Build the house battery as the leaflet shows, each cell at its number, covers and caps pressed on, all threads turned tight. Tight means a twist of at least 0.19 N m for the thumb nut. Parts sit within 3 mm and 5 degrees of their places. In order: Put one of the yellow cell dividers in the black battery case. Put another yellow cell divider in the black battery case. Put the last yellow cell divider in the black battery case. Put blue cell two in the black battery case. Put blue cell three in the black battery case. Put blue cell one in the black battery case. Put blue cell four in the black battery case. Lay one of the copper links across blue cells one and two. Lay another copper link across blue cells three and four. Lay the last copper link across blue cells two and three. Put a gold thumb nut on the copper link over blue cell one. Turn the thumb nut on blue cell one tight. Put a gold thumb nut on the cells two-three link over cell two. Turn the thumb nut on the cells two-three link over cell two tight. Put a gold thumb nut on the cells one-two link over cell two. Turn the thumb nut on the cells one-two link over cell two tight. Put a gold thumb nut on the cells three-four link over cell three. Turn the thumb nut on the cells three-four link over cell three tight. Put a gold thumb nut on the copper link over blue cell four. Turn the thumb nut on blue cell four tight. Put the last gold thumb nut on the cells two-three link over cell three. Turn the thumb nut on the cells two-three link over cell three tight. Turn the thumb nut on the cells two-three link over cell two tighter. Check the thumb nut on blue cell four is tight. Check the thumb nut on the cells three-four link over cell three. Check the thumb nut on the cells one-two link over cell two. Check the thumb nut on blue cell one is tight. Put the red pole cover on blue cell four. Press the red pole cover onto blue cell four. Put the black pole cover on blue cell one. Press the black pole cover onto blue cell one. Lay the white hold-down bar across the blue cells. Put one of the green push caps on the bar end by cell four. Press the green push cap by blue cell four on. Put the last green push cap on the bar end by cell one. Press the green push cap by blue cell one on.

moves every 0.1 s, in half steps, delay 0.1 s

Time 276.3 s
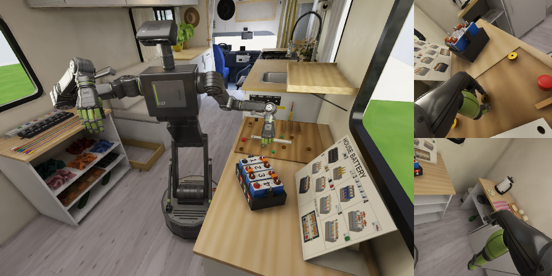C534 R388581418500600500531500405096t515488623i521606624m504606625r487607622l472604602e322572468 L577671486500600501529499596009t515471624i515437625m506456568r491460560l479460554e527626548

L492438479500512500500m500500497r500499498l500499498
L486432456500524500500
L480434439500534500500m500500497r499499499l500499498
L479440431500538500500
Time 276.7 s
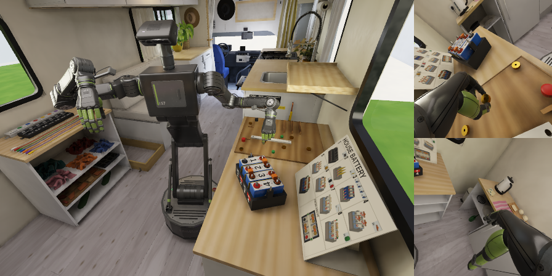C534 R388581418500600500531500405096t515488623i521606624m504606625r487607622l472604602e322572468 L575658479500600501541499591009t515470624i515437625m507456565r491459558l479459552e537622546

L479446431500538500500
L478446434500538500500m500499499r500499499
L476446434500536500500
L478446434500536500500
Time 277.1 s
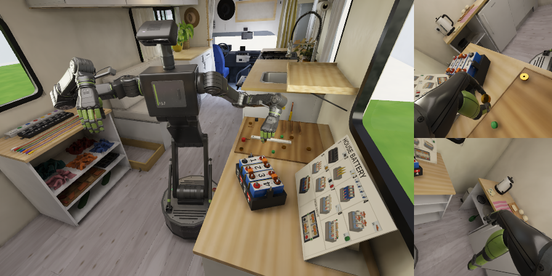C534 R388581418500600500531500405096t515488623i521606624m504606625r487607622l472604602e322572468 L571646464500600501565499576009t515470624i515437625m507455562r490459557l478458551e552618537

L478446434501538502500r500498499
L478444434501538502500
L478446434498536501500
L478446434498536501500
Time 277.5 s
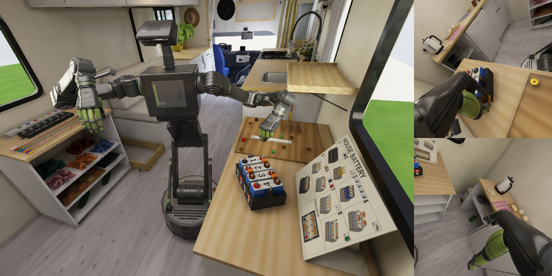C534 R388581418500600500531500405096t515488623i521606624m504606625r487607622l472604602e322572468 L566634449500600501584499554009t515470624i515437625m507455562r490457556l478458551e567611521

L477446436500538500500
L477446436500538500500
L478468440498534501500
L482508449498528501500
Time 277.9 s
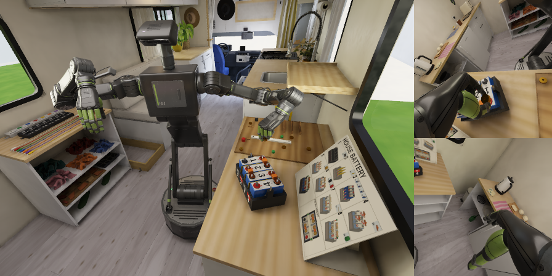C534 R388581418500600500531500405096t515488623i521606624m504606625r487607622l472604602e322572468 L562623434500600501596500528009t515470624i515437625m507455562r490457556l478458551e577599504

L488540466500520500500
L495556487
L498548501
L499522503
